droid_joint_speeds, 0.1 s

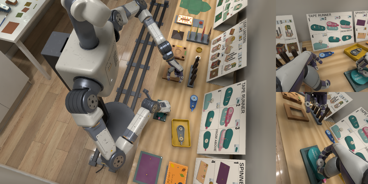R joints 23 29 -64 115 13 -67 39, 410 -13 848, -1 2 -100, 84 54 0, 20, tips 14 29 124, 24 64 125, 6 64 125, -10 42 56, -22 41 51. L joints 26 66 -59 117 39 -26 68, 463 180 917, -1 -56 -83, -100 6 -3, 39, tips 15 -10 124, 15 -84 125, 6 -44 74, -10 -40 66, -21 -39 59. Torso joints 794. Base. Camera 344 -465 1942, -9 44 -89, 98 19 0

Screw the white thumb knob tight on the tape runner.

[-0.47, -0.75, 0.25, -0.19, -1.31, -1.15, 1.33, 0.95, 0.000, 0.000, 0.000, 0.000, 0.000, 0.000, 0.000, 0.000, 0.000, 0.000, 0.000, 0.000, 0.000, 0.000, 0.000, 0.00, -0.01, 0.00, 0.00, -0.01, -0.01, 0.00, 0.60, 0.000, 0.000, 0.000, 0.000, 0.000, 0.000, 0.000, 0.000, 0.000, 0.000, 0.000, 0.000, 0.000, 0.000, 0.000, 0.000, 0.000, 0.000, 0.00]
